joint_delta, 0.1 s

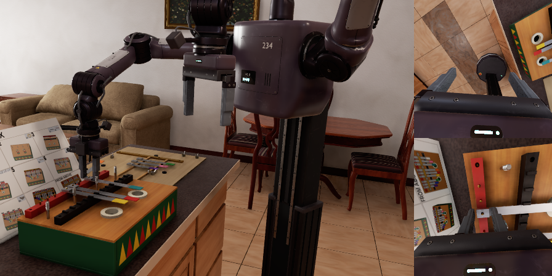R joints 90 49 -112 82 -68 3 -89, 523 -319 134, 0 0 -100, -54 84 0, 34. L joints 143 32 -131 104 -72 39 153, 477 186 411, 0 0 -100, 0 -100 0, 110. Torso joints 926. Base. Camera 961 778 548, -62 -75 -24, -78 63 5

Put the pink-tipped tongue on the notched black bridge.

R512508505512485502507507 L500501500501500500500500 B500500500
